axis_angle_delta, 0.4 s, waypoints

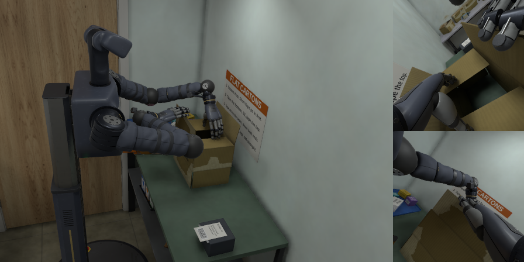R 375 181 274, 49 27 -83, 73 40 56, 29, tips 55 104 74, 27 143 97, 4 153 102, -18 145 97, -40 123 85. L 562 184 232, 0 -1 -100, -13 99 -1, 96, tips 15 17 120, 21 -111 121, 5 -111 123, -12 -113 118, -28 -110 98. Base. Camera 71 -1348 1153, 23 83 -50, 97 -22 8

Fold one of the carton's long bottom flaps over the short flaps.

right position: 0.0 0.0 -0.3; rotation: 0.91 -0.41 -0.04 0.5; gripper: 3.0; index: 0.0 0.0 0.0; middle: 0.0 0.1 0.0; ring: 0.0 0.1 0.0; little: 0.0 0.0 0.0
left position: 0.0 0.1 -0.3; rotation: 0.58 0.72 0.38 0.3; thumb: -0.1 0.1 0.0; index: 0.0 0.1 0.0; middle: -0.1 -0.1 0.0; ring: 0.0 0.0 0.0; little: 0.0 0.0 0.0
base: 0.0 0.0 0.0
